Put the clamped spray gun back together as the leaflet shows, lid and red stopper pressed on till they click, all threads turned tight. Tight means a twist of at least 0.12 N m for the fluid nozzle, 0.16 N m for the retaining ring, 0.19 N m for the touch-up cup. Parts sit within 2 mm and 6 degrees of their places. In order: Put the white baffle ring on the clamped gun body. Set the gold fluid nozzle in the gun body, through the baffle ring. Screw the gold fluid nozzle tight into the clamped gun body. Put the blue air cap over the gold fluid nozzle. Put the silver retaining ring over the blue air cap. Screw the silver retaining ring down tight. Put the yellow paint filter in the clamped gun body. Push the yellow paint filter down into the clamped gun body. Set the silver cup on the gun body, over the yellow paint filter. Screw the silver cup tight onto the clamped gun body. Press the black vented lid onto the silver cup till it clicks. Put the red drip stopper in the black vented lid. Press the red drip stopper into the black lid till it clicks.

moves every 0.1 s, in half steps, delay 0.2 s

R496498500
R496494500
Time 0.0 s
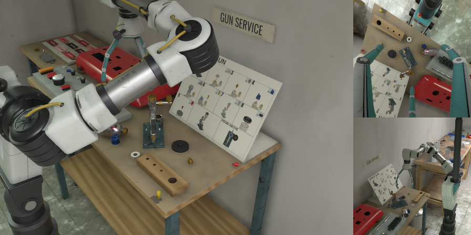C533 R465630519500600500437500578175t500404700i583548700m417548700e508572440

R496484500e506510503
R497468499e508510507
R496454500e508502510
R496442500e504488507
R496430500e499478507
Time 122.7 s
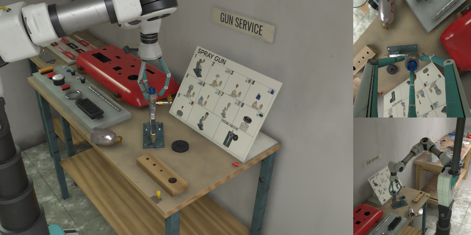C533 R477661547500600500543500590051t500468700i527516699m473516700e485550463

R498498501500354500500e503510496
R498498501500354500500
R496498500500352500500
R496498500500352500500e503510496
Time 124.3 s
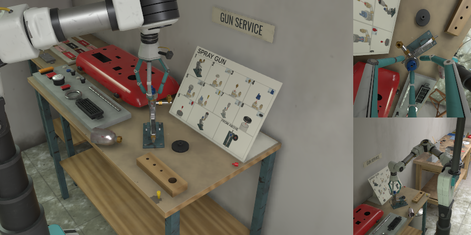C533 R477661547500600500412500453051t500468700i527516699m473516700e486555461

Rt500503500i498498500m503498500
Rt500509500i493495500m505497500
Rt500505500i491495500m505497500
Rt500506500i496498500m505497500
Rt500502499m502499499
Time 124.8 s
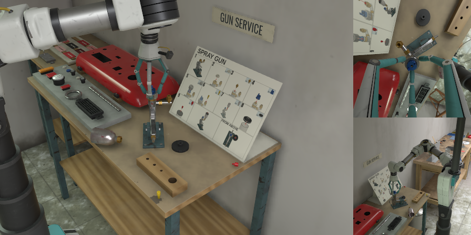C533 R477661547500600500412500452041t500474700i523513700m476513700e486555461

Rt500508498i491495497m509495497
Rt500513496i484491495m515492495
Rt500513496
R496496500499508498500i485491495m513492496
R496496500499546498500e498492501
R496496497499592498500t500512497m513491496
R496496497500626500500e499492498
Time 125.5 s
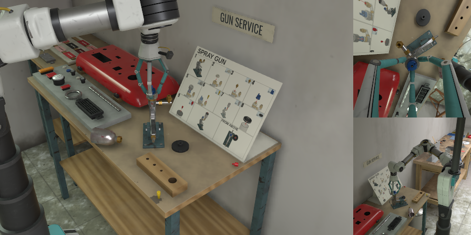C533 R477661547500600500412500453036t500476699i522512699m479512699e486555461

R496496497502642499500
R497496499502646499500t500514496i483490494m516491494e499492498
R496496497499648498500t500516496i481489494m518490494
R495496498500650500500t500517495i480487493m521488493e497492504
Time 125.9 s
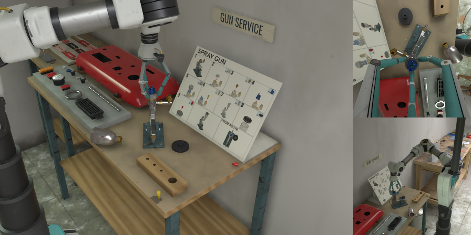C533 R477661547500600500400500509036t500475699i521512699m479512699e486554462

R495496498500650500500
R495496498500650500500e498492501
R495496498499648498500
R495496498499648498500e497490504
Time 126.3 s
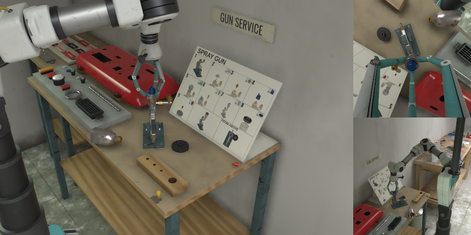C533 R477661547500600500439500580036t500476699i520512699m479512699e486553462

R495496498499648498500
R495496498502650499500e497492504
R495496498502650499500
R495496498500650500500e497492504
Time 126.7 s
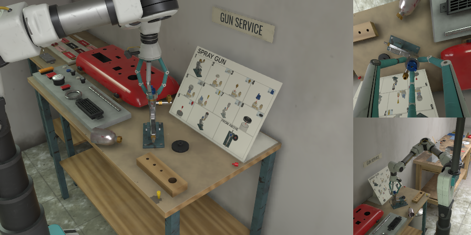C533 R477661547500600500517500598036t500476699i520513699m479512699e485551463

R496496500500650500500i480485492m521487492
R496496500500648500500e497490506
R496496500500648500500
R494496501499648498500e495486507
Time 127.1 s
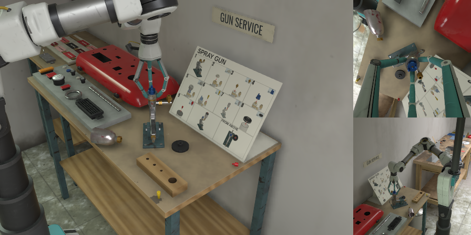C533 R477661547500600500585500553036t500477699i521513699m479513699e485550463

R494496501499650498500
R494496501501650497500e494482506
R496496500502642499500i479487492m519486493
R496496500502602499500
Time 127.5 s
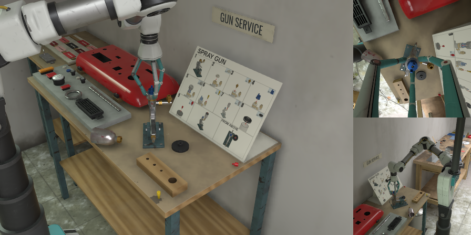C533 R477661547500600499597500474036t500476699i522512699m480513699e484548465

R496496500500558500500
hold
hold
hold
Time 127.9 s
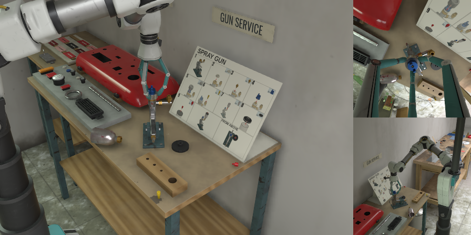C533 R477661547500600500562500422036t500476699i522512699m480513699e483546465

hold
R496496500500498500500t500508498i488494497m509493497
R496496500500496500500t500501500i500500501m500500501
R496496500500494500500t500499500i501500500m499500500
